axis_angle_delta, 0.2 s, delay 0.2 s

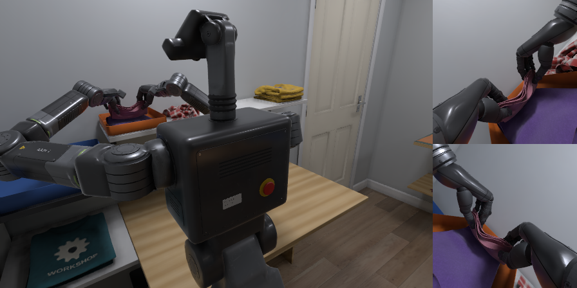R 607 33 1292, 53 27 -81, 72 37 59, 1, tips 17 40 124, 21 57 125, 4 55 125, -13 51 122, -27 52 110. L 609 136 1291, 51 -28 -81, -71 40 -59, 1, tips 15 -36 126, 20 -52 126, 4 -52 126, -13 -48 122, -28 -48 110. Base. Camera -473 296 1493, 81 -47 -35, -52 -85 -5

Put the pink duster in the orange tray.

right position: -0.4 0.0 -1.0; rotation: -0.46 0.87 0.20 2.6; gripper: 0.0; thumb: 0.0 1.4 -0.6; index: -0.1 -0.9 -0.4; middle: 0.0 -0.4 -0.2; ring: 0.0 -0.1 0.0
left position: -0.5 0.0 -1.0; rotation: 0.47 0.86 0.20 2.3; gripper: 0.0; thumb: 0.2 -2.5 -0.9; index: -0.1 1.4 -0.5; middle: 0.0 0.6 -0.3; ring: 0.0 0.1 -0.1; little: 0.1 -0.1 0.0
base: 0.0 0.0 0.0
